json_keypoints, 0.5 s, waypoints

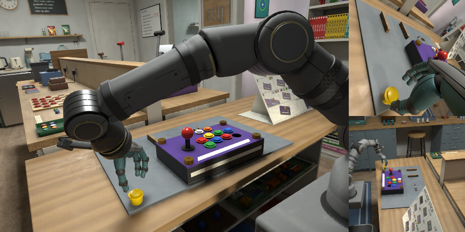R 366 371 71, 0 0 -100, 57 -82 0, 43, tips 13 12 105, 20 68 105, 5 67 105. Base. Camera -61 498 358, 82 -47 -31, -51 -86 -6
{"arm": {"points": [365.6, 371.6, 191.1, 347.5, 397.1, 71.0, 383.6, 345.3, 71.1], "thumb": [12.7, 11.5, 104.7], "index": [20.0, 67.5, 105.1], "middle": [5.0, 66.9, 105.2]}, "base": [0.0, 0.0, 0.000]}

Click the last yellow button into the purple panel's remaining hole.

{"arm": {"points": [366.2, 370.4, 164.8, 350.6, 392.5, 44.7, 381.5, 347.4, 44.8], "thumb": [12.7, 17.5, 104.7], "index": [20.0, 62.0, 105.1], "middle": [5.0, 61.4, 105.2]}}
